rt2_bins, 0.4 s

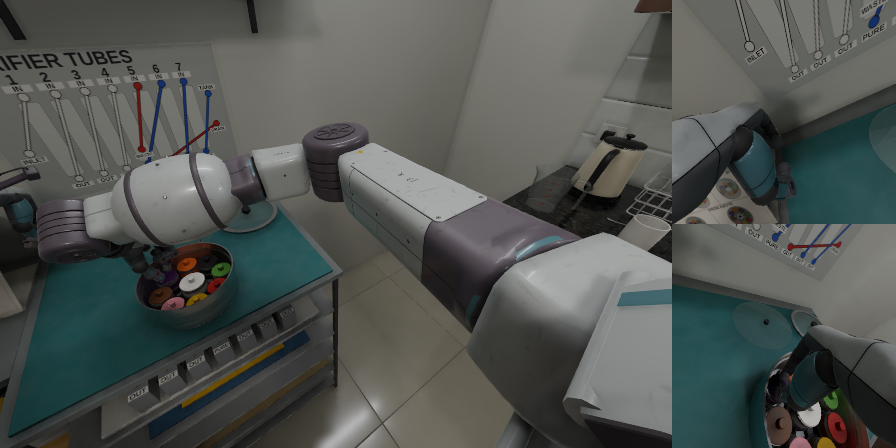R 804 -5 928, 0 1 -100, 69 -72 -1, 1, tips 22 43 153, 24 72 155, 9 56 79. L 1033 187 998, 0 -1 -100, -100 -7 0, 15, tips 24 -33 133, 26 -83 135, 8 -54 93. Base. Camera 197 -55 1419, 60 -50 -62, -64 -77 0

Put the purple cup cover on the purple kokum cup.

0 128 128 127 128 128 128 250 126 118 131 127 138 131 128 128 128 128 128 128 128 128 128 222 128 128 128 128 128 128 128 128 128 128 128 128
